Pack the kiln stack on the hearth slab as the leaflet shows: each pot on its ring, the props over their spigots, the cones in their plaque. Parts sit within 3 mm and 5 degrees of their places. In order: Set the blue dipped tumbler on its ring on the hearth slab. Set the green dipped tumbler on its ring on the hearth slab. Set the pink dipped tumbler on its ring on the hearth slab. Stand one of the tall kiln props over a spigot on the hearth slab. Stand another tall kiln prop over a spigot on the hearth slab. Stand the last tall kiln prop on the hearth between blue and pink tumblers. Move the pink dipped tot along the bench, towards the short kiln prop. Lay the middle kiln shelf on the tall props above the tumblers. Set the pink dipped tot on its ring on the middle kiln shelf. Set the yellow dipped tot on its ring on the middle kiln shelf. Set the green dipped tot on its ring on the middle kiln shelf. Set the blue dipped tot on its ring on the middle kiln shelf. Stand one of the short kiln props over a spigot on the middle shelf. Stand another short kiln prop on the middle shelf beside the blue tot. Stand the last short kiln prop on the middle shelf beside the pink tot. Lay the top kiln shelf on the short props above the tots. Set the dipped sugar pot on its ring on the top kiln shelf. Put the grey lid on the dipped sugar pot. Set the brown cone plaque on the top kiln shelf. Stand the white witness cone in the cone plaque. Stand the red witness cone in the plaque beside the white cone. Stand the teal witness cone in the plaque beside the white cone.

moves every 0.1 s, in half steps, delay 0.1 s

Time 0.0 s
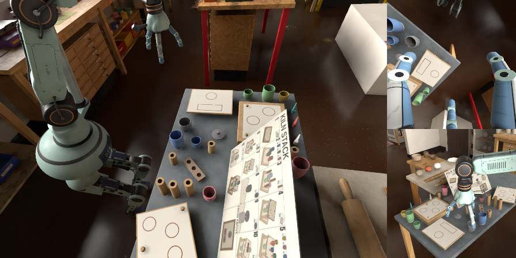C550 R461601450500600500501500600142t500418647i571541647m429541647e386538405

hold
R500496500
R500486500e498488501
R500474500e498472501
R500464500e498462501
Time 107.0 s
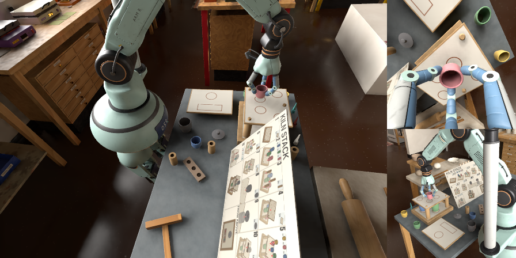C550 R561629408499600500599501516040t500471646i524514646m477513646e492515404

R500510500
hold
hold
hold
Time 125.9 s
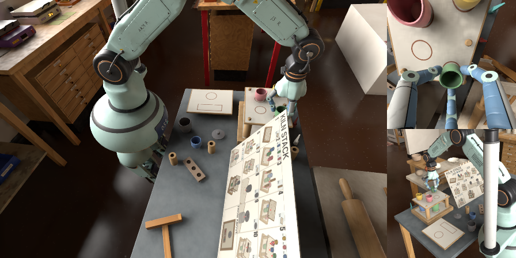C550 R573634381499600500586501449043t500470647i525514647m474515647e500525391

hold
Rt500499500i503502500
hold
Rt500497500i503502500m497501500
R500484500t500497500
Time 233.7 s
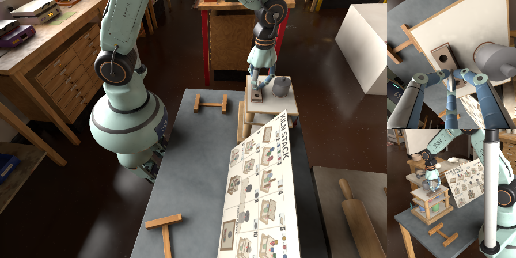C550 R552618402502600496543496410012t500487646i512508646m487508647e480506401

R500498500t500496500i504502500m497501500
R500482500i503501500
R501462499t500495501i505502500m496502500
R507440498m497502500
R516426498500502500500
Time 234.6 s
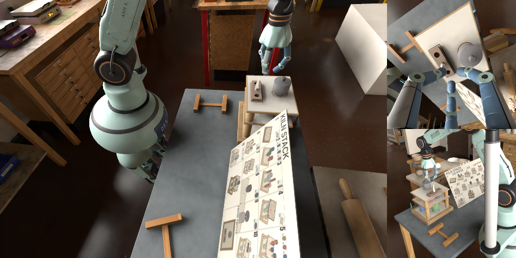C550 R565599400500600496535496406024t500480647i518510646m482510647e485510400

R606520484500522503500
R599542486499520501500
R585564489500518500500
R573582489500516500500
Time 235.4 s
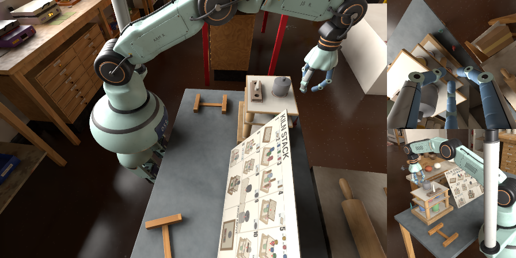C550 R598625395495600498511498401025t500480647i518510646m482510647e516550398

R506598500499502499500
R503584500
R500564500
R500546500
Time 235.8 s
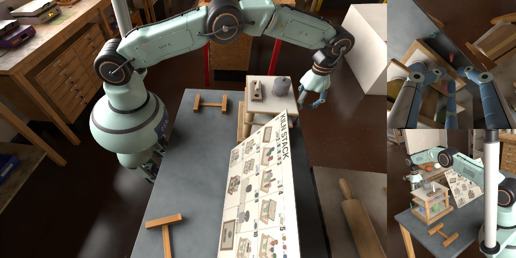C550 R600645395495600497510498401025t500480647i518510646m482510647e519559398

R500526500
R500512500
R500504500
hold
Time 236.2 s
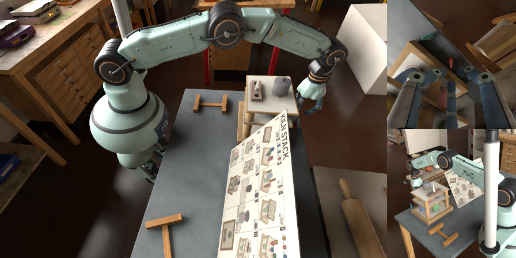C550 R600650395496600497510498401025t500480647i518510646m482510647e520561398

hold
hold
R500516500
R500534500
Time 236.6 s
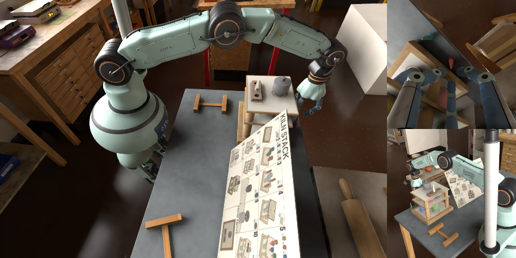C550 R600651395496600497510498401025t500480647i518510646m482510647e520562398

R500548500
R500552503503500500500t500506500i496498500m504497500
R500548503
R500542500t500506500i496498500m505497500
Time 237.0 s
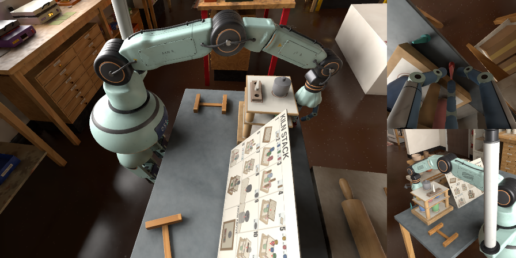C550 R600662395495600498510499401018t500484647i516509647m485508647e521569398

R500528500t500506500i496498500m505498500
R500518500t500505500i496498500m505498500
R500510500t500506500i496497500m505497500
Rt500506500i496497500m505497500
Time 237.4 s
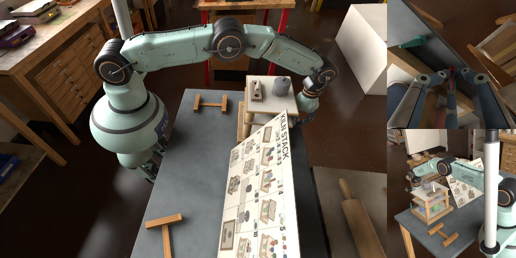C550 R600666395495600498510499401007t500490647i511507647m490506647e522572398

Rt500506500i496497500m505497500
Rt500502499i498499499m503498499
Rt500505496i494496496m507496495
Rt500508494i490494493m511493492
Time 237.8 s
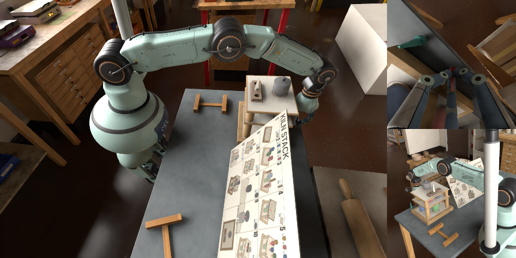C550 R600666395496600498510499401003t500492647i510505647m492505648e522572398

Rt500509495i488494493m512493492
Rm511493493
R500498500
R500482494
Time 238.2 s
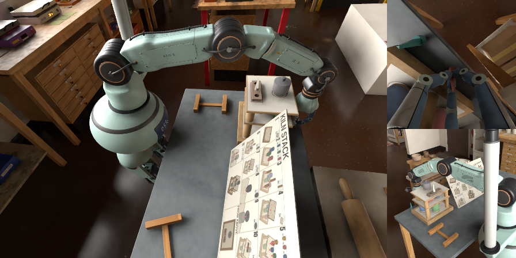C550 R600666395496600498510499401002t500493646i510505647m492505647e522572398

R501464490
R499442483
R498428476
R499416469
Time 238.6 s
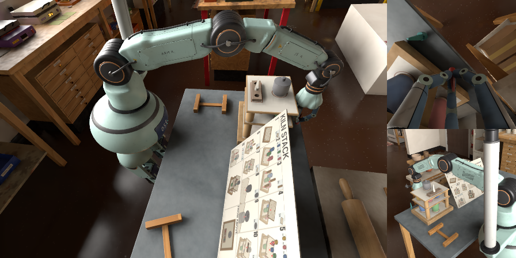C550 R600655392496600498510499401002t500493646i510505647m492505647e520564396

R499408469
R495402482
R490402496
R483402506499498501500
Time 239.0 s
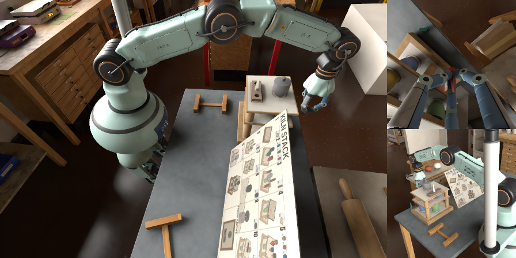C550 R598634387496600499510499401002t500493646i510505647m492505647e517552394

R475402512497496500500
R468406517499494499500
R462406520500494500500
R460410522500494500500
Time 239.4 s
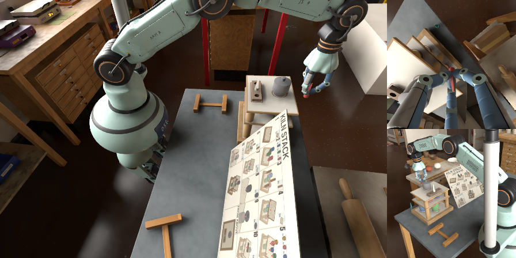C550 R592612391497600497514498401002t500493646i510505647m492505647e508535396

R455416524500492500500
R444426530499490501500i487496493
R432440538497490500500
R421466544499488499500
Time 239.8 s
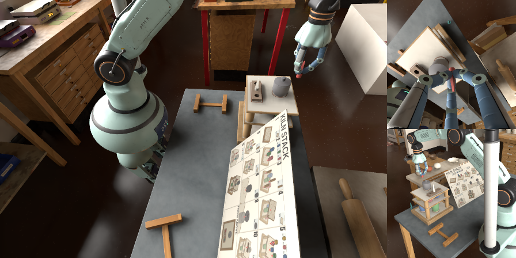C550 R579596397498600496521496402002t500493646i510506647m492505647e495518400

R414494545499486499500
R412514547499486499500
R415526544499488499500
R432544535500490500500
